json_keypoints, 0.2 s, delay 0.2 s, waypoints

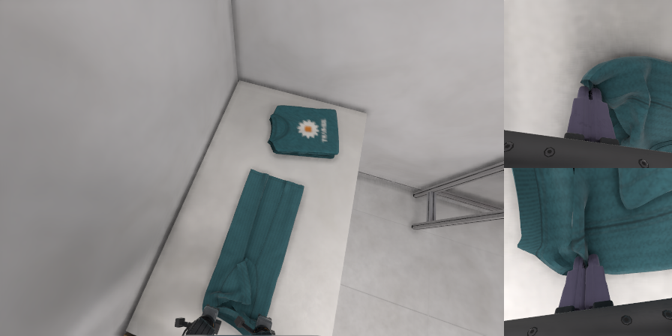R -55 -33 19, 0 0 -100, 95 -32 0, 4. L -22 155 38, 0 0 -100, 95 -31 0, 3. Base. Head 0 69. Camera 216 0 1005, 36 0 -93, 0 -100 0
{"right": {"points": [-55.8, -33.3, 138.7, -66.8, -29.4, 18.6, -43.6, -37.2, 18.7]}, "left": {"points": [-21.9, 154.6, 158.0, -10.8, 151.3, 38.1, -32.3, 158.2, 38.0]}, "base": [0.0, 0.0, 0.000], "head": [0.001, 1.200]}

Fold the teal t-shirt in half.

{"right": {"points": [-47.6, -36.1, 153.6, -56.1, -32.9, 33.6, -37.1, -39.1, 33.7]}, "left": {"points": [-2.1, 151.6, 187.5, 8.6, 147.8, 67.6, -10.4, 154.0, 67.3]}, "base": [-0.3, -0.1, 0.000], "head": [-0.006, 1.200]}
